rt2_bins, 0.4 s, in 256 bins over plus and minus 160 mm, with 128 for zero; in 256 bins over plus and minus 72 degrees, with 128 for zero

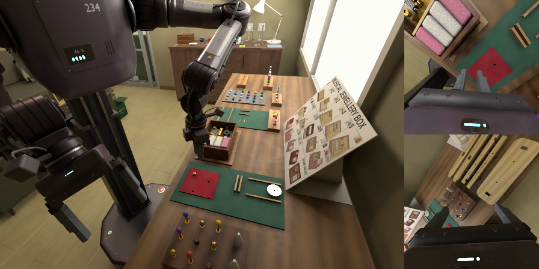R 440 -182 230, 56 7 -82, -36 -88 -32, 110. L 342 155 89, 0 0 -100, 89 -46 0, 25. Base. Camera 709 -211 550, -55 59 -59, 75 65 -5

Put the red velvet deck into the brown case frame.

0 128 128 128 128 128 128 0 136 96 104 128 128 153 200 128 128 128
